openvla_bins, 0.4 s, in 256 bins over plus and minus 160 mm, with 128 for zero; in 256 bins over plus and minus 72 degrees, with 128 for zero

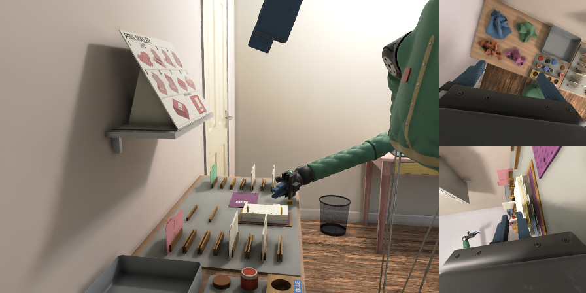R 230 192 1461, -71 30 -64, 3 92 39, 18. L 37 -90 273, -35 91 21, 5 -20 98, 110. Base. Camera 573, -1 -98 -21

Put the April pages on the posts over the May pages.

131 102 147 143 111 135 69 128 128 128 128 128 128 255 128 128 128
